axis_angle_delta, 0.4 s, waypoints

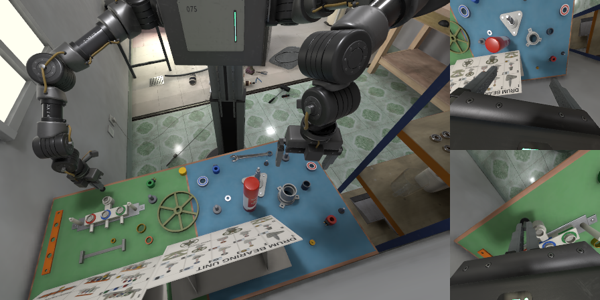R 552 -492 78, 1 0 -100, -4 100 0, 7. L 563 287 384, 0 0 -100, 0 100 0, 110. Base. Camera 870 148 852, -58 -12 -81, -12 99 -6

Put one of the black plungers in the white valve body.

right position: 5.3 7.6 3.0; rotation: -0.02 0.98 0.18 0.3; gripper: 0.0
left position: 0.0 0.1 0.0
base: 0.0 0.0 0.0
